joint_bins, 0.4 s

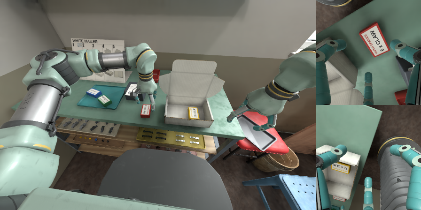R joints 112 65 -95 128 -117 113 41, 397 -300 149, 14 0 -99, -96 26 -14, 89, tips 0 -52 147, 45 26 146, -45 26 147. L joints 99 28 -93 99 -117 109 128, 497 106 92, 0 0 -100, -4 100 0, 90, tips 0 53 147, 46 -27 147, -46 -26 147. Torso joints 254. Base. Head 7 46. Camera 105 9 490, 69 8 -72, 12 -99 0

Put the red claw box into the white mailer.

128 128 128 128 128 128 128 160 128 128 128 128 128 128 128 128 128 128 129 128 129 128 128 129 165 128 128 128 128 128 128 128 128 128 128 128 128 128 128 128
